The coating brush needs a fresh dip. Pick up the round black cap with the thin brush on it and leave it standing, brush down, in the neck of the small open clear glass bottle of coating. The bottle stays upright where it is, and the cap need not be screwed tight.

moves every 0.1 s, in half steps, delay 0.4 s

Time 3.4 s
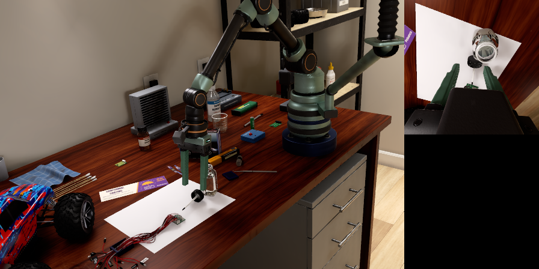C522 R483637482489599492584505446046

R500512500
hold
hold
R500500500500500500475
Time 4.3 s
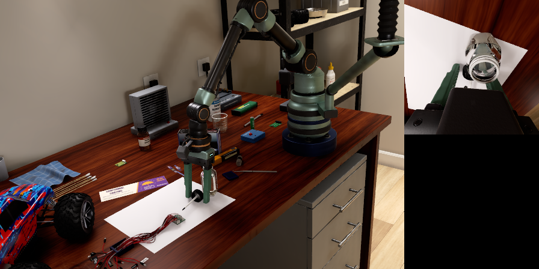C522 R483644482489599491584505446046

hold
hold
R498494500
R492486500500502500500
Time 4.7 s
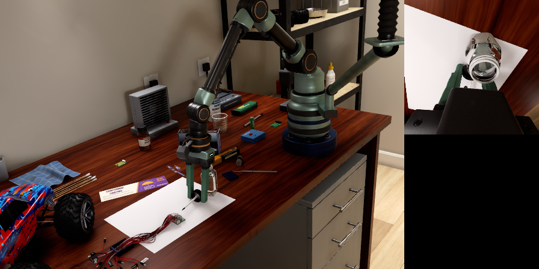C522 R483644482489599491584505446032

R482480507500508500500
R473478517500514500500
R465480530498524498500
R460486544498532498500
R462496552498534500500
R466504557498532500500
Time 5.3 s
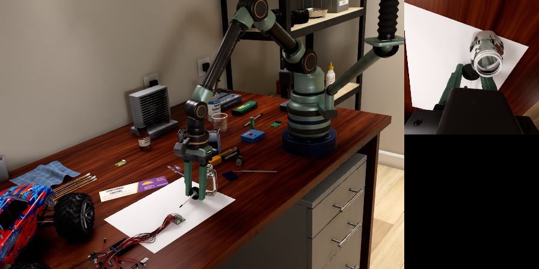C522 R481641483489599492582505443032

R474512553498524500500
R482516545500516500500
R489518532500510500500
R495518518500506500500
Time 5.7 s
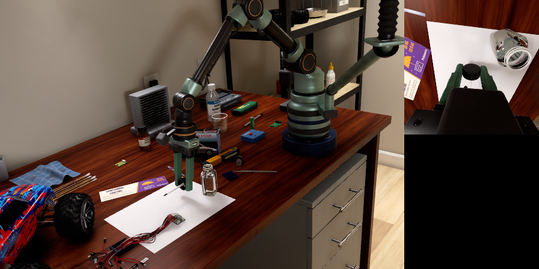C522 R472639493488599493566503425032

R498514510
R500508504500500500514
R500504500
hold
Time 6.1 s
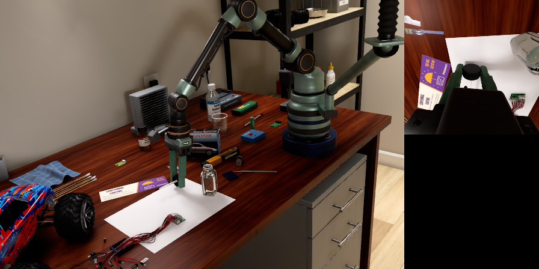C522 R469642501487599494557502418032

hold
hold
hold
R498498500498500506500
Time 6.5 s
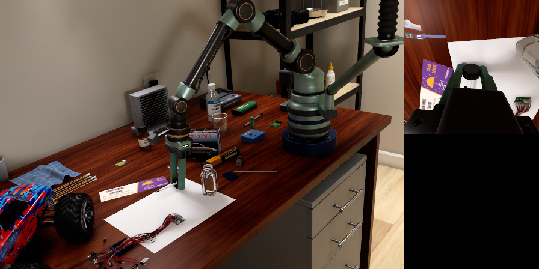C522 R469644502487599494557502418046

R498496500495498512500
R500494500491496522500
R498492498487496531500
R496492498482496539500
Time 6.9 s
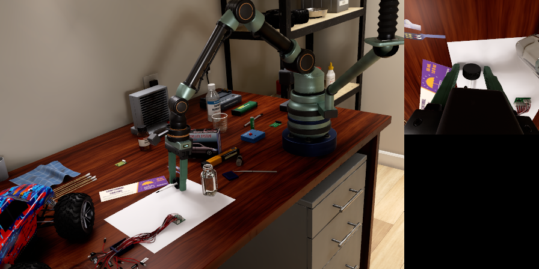C522 R468644502485599493557503418046

R498496498482496543500
R498498498482496543500
R498498498484496537500
R500498498489498526500
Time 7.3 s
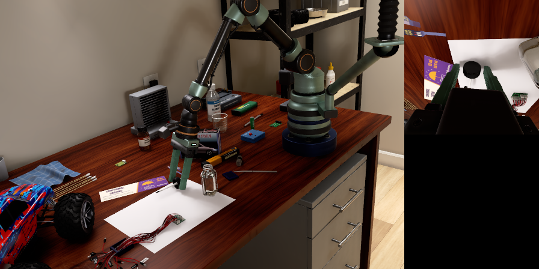C522 R468642502464592483558508419046

R500500500493498516475
R498500500498498508500
hold
hold
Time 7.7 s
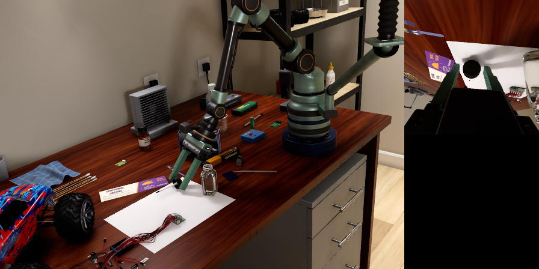C522 R468642502442576472557514419046

hold
hold
R500488500
R500474500
R504454498506492502500
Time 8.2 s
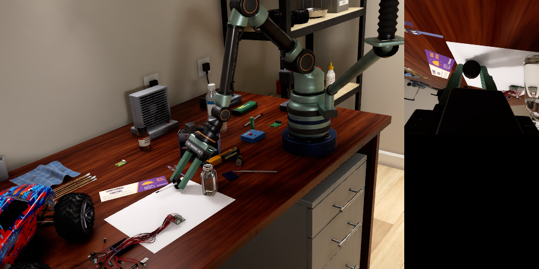C522 R468642502439574471557515420032

R506434496514482507500
R510422492525466513500
R515418489539448518500
R519424487547438520500
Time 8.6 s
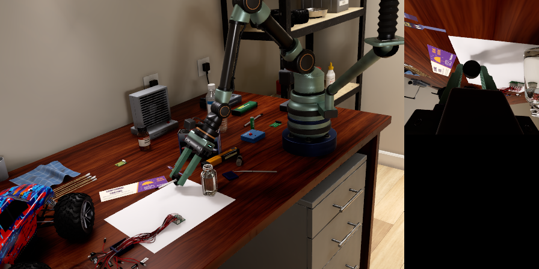C522 R468636501439574471559517421032

R523436485549434522500
R525446483549432524500
R527454481547432524500
R527462481547432524500
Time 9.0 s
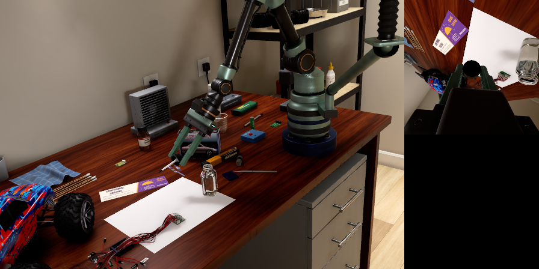C522 R471619499441575469578543455032

R527468479547430526500
R529474479547428526500
R529480481547428526500
R527486483547430528500
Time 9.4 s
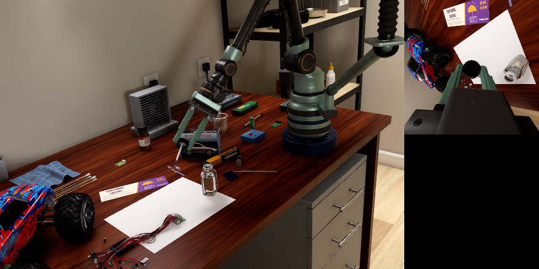C522 R477608496443575467575564517032

R525490483547430528500
R523494485547430528500
R521498487545430528500
R517500487545430530500
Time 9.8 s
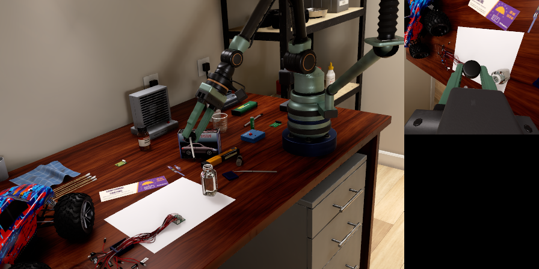C522 R483603492446576464536559572032

R514504491543432528500
R510506494539440526500
R506504498531452521500
R502504498521466515500
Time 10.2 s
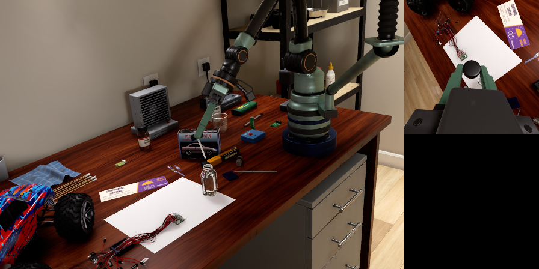C522 R488602489449577463479531593032

R500504500514480509500
R500502500506492504500
hold
R500498500500500500500
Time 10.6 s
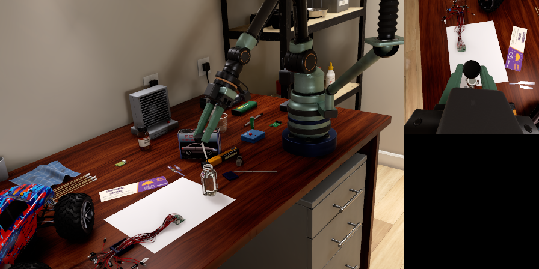C522 R489603488450578462443503582032

hold
R500500500
R502506502
R502514502
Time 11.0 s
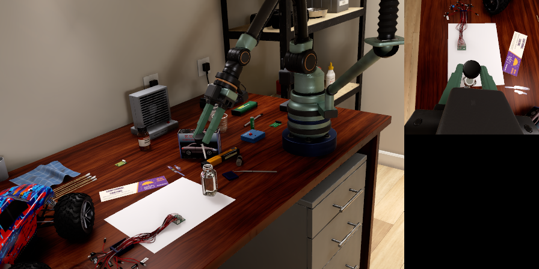C522 R489603488450578463440500580032

R504526504
R504536504502498500500
R506546504
R508552506500500500500
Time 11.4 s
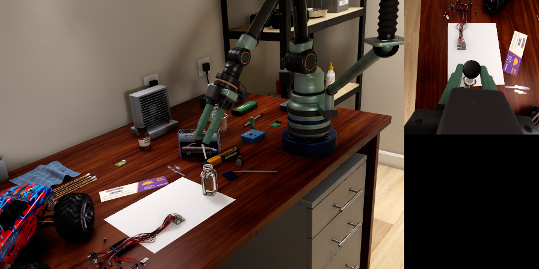C522 R489605489450578463440500580032

R506548504
R504540504
R504528504
R502516502
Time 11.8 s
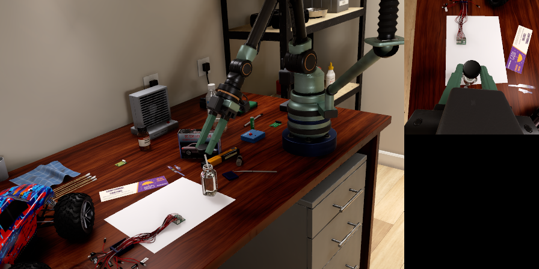C522 R491615490450578463439499580032

R502508500
hold
R500500500
hold
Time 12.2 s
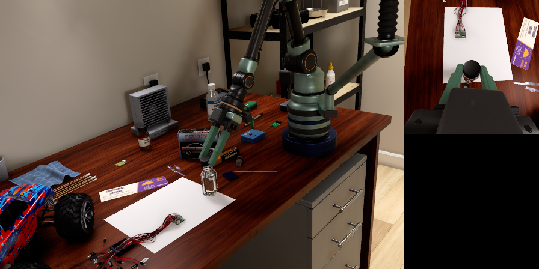C522 R491621490450578463440499580032

hold
R498504500
R498508498
R500508500
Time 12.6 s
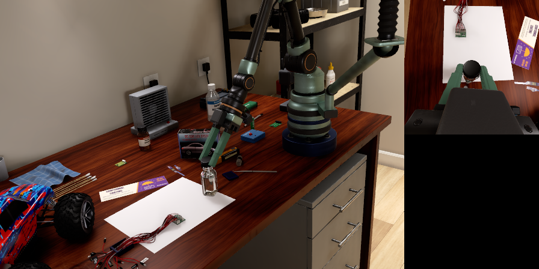C522 R491622490450578463440499580032

R500506500498500502500
R500506500494500508500
R502508500489500514500
R502508502489500514500
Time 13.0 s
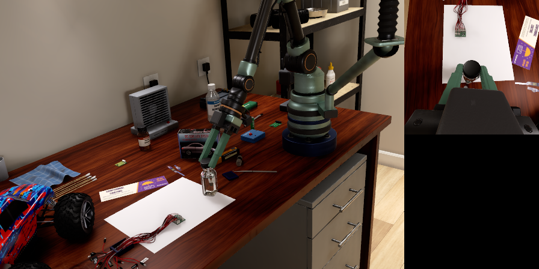C522 R491623490450578463440499580032

R500500500502500496500
hold
hold
hold
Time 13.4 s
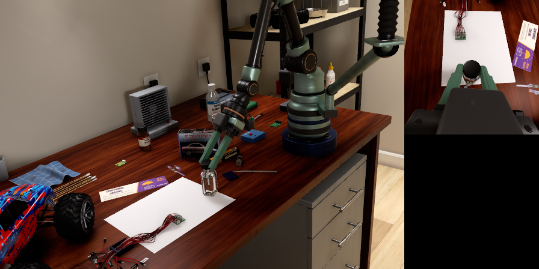C522 R491624490443571458440500580032

hold
hold
hold
hold
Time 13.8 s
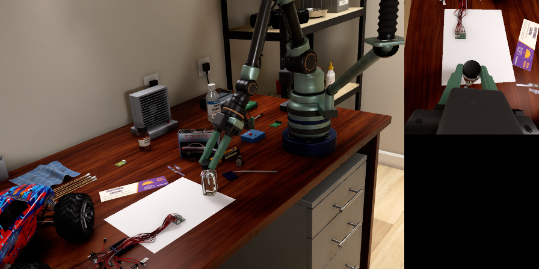C522 R491624490447575460440500580032

R502500502
hold
R500502500
R500504500498500504500
